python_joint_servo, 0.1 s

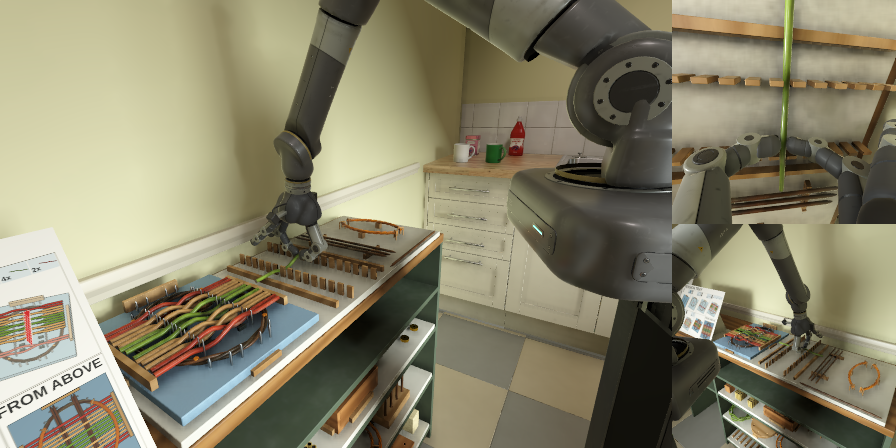R joints 22 48 -6 101 -6 27 -10, 582 -278 40, 10 -12 -99, 91 -39 14, 6, tips 0 -16 158, 30 124 157, 0 13 160, -30 124 157. Torso joints 838. Base. Camera 309 518 390, 20 -93 -31, -98 -20 -4
arm.servo_j([0.381, 0.830, -0.099, 1.760, -0.110, 0.479, -0.170])
arm.gripper.move(0.006)
arm.move_thumb(0.000, -0.016, 0.158)
arm.move_index(0.030, 0.124, 0.157)
arm.move_middle(0.000, 0.013, 0.160)
arm.move_ring(-0.030, 0.124, 0.157)
torso.move(0.838)
base.move(0.000, 0.000, 0.000)

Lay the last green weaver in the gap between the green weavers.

arm.servo_j([0.381, 0.829, -0.099, 1.762, -0.110, 0.477, -0.170])
arm.move_index(0.030, 0.125, 0.157)
arm.move_ring(-0.030, 0.125, 0.157)
